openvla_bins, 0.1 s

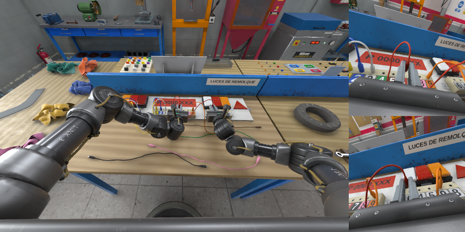R 230 -55 757, -2 -59 80, 100 -2 2, 10. L 30 -57 752, 13 -59 79, 99 10 -9, 10. Base. Head 0 49. Camera 620, 0 -66 -75

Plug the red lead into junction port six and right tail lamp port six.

128 129 130 128 128 128 0 128 129 132 128 128 128 0 128 128 128 128 128
